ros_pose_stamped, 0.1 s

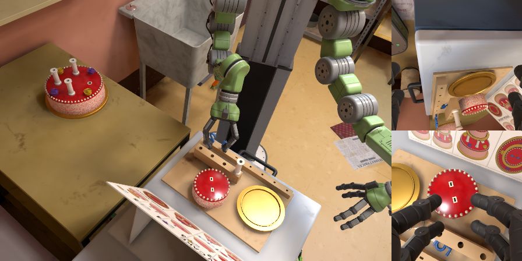R 533 -98 196, 59 5 -81, 8 -100 1, 33, tips 19 -24 147, 18 24 147, -18 25 147, -18 -24 147. L 577 346 114, 10 -58 -81, 95 -19 25, 126, tips 19 74 146, 18 -74 146, -18 -74 146, -18 74 146. Base. Camera 1152 -86 990, -63 -9 -77, -26 96 10
right_pose: {position: {x: 0.5332, y: -0.0983, z: 0.1964}, orientation: {x: -0.950, y: -0.041, z: -0.308, w: 0.011}}
right_gripper: {position: 0.0326}
right_thumb: {thumb_x: 0.0186, thumb_y: -0.0244, thumb_z: 0.1467}
right_index: {index_x: 0.0184, index_y: 0.0242, index_z: 0.1468}
right_middle: {middle_x: -0.0184, middle_y: 0.0248, middle_z: 0.1470}
right_ring: {ring_x: -0.0184, ring_y: -0.0239, ring_z: 0.1467}
left_pose: {position: {x: 0.5769, y: 0.3455, z: 0.1143}, orientation: {x: 0.757, y: 0.576, z: -0.143, w: 0.272}}
left_gripper: {position: 0.1261}
left_thumb: {thumb_x: 0.0186, thumb_y: 0.0744, thumb_z: 0.1463}
left_index: {index_x: 0.0184, index_y: -0.0737, index_z: 0.1464}
left_middle: {middle_x: -0.0184, middle_y: -0.0741, middle_z: 0.1463}
left_ring: {ring_x: -0.0184, ring_y: 0.0743, ring_z: 0.1463}
base: {forward: 0.0000, left: 0.0000, turn_left: 0.000}

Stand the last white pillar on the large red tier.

right_pose: {position: {x: 0.5337, y: -0.0422, z: 0.1958}, orientation: {x: -0.947, y: -0.094, z: -0.306, w: 0.032}}
right_gripper: {position: 0.0328}
right_thumb: {thumb_x: 0.0186, thumb_y: -0.0241, thumb_z: 0.1469}
right_index: {index_x: 0.0184, index_y: 0.0241, index_z: 0.1467}
right_middle: {middle_x: -0.0184, middle_y: 0.0247, middle_z: 0.1470}
right_ring: {ring_x: -0.0184, ring_y: -0.0242, ring_z: 0.1468}
left_pose: {position: {x: 0.5769, y: 0.3456, z: 0.1142}, orientation: {x: 0.757, y: 0.576, z: -0.143, w: 0.272}}
left_thumb: {thumb_x: 0.0186, thumb_y: 0.0748, thumb_z: 0.1464}
left_index: {index_x: 0.0184, index_y: -0.0737, index_z: 0.1465}
left_middle: {middle_x: -0.0184, middle_y: -0.0736, middle_z: 0.1462}
left_ring: {ring_x: -0.0184, ring_y: 0.0737, ring_z: 0.1461}
